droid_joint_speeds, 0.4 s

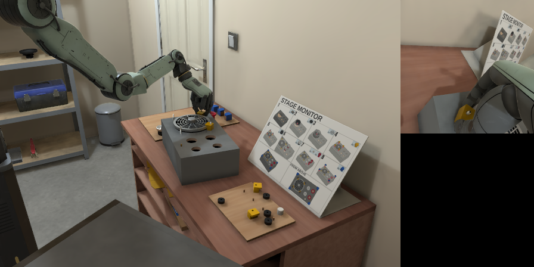R joints -23 37 63 -36 -94 79, 724 142 147, 0 1 -100, 48 -88 -1, 12, tips 20 34 148, 21 77 150, 8 54 76, -13 51 67. Torso joints 794. Base. Camera -69 -1046 747, 49 75 -45, 83 -56 -2

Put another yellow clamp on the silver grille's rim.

[0.00, -0.01, -0.04, 0.00, 0.04, 0.03, 1.00, 0.000, 0.000, 0.000, 0.000, 0.000, 0.000, 0.000, 0.000, 0.000, 0.000, 0.000, 0.000, 0.000, 0.000, 0.000, 0.000]
